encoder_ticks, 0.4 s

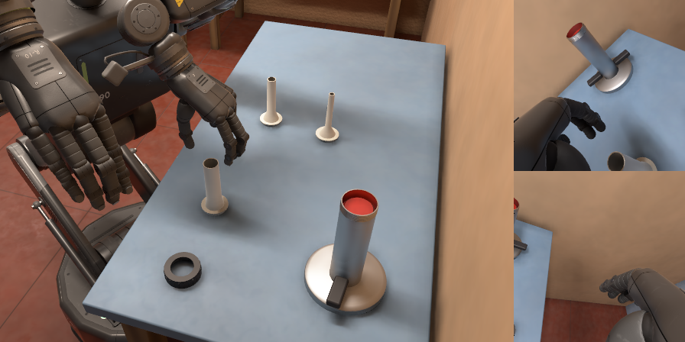R joints 142 53 -84 107 -86 97 -126, 469 -231 304, 0 0 -100, 100 0 0, 96, tips 15 -12 123, 21 106 124, 4 106 125, -13 107 122, -28 104 102. L joints 136 11 -94 119 90 -98 124, 398 -9 144, 0 0 -100, -94 -34 0, 62, tips 15 -8 124, 24 -85 125, 6 -85 126, -10 -40 66, -21 -39 60. Torso joints 150. Base. Camera 885 -382 663, -52 51 -68, 71 71 -1
3662,2656,1094,3264,1068,3156,612,96,15,-12,123,21,106,124,4,106,125,-13,107,122,-28,104,102,3597,2172,979,3397,3072,932,3459,62,15,-8,124,24,-85,125,6,-85,126,-10,-40,66,-21,-39,60,150,0,0,2048

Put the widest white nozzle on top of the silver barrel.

3662,2656,1094,3264,1068,3156,612,96,15,-12,123,21,106,124,4,106,125,-13,107,122,-28,104,102,3593,2166,976,3403,3072,931,3473,63,15,-8,124,24,-86,125,6,-86,126,-10,-40,66,-21,-39,60,150,0,0,2048
